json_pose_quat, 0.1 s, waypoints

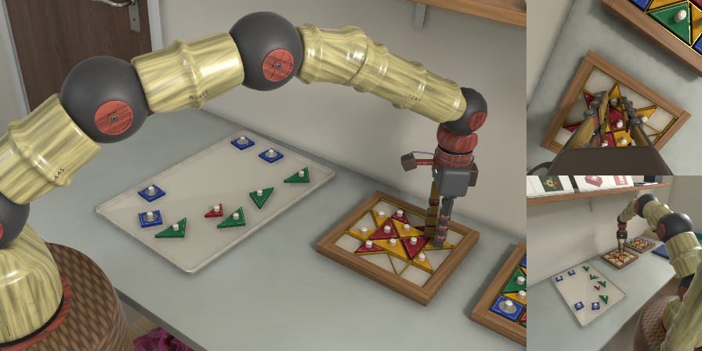R 802 -208 48, 0 0 -100, -67 -75 0, 22. Base. Camera -62 -757 832, 51 66 -56, 80 -61 1
{"arm": {"position": [0.802, -0.208, 0.048], "rotation": [0.001, 0.934, -0.356, 0.002], "gripper": 0.022}, "base": [0.000, 0.000, 0.000]}

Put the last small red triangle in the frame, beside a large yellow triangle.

{"arm": {"position": [0.802, -0.208, 0.049], "rotation": [0.001, 0.933, -0.360, 0.004], "gripper": 0.024}}
